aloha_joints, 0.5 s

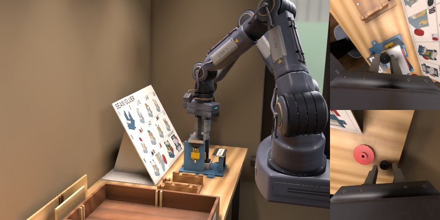R joints 28 38 -4 101 -26 34 -25, 419 -412 37, 0 1 -100, 26 -97 -1, 38. L joints -73 59 -43 98 27 50 80, 373 -88 140, 0 0 -100, 85 -52 0, 25. Torso joints 531. Base. Camera 104 1397 552, 26 -94 -21, -96 -27 2
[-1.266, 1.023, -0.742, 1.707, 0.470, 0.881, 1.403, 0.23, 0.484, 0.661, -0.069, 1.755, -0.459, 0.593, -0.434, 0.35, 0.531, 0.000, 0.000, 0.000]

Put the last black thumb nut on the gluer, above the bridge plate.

[-1.084, 0.918, -0.465, 1.707, 0.145, 0.819, 0.554, 0.00, 0.484, 0.661, -0.069, 1.754, -0.459, 0.593, -0.434, 0.35, 0.531, 0.000, 0.000, 0.000]
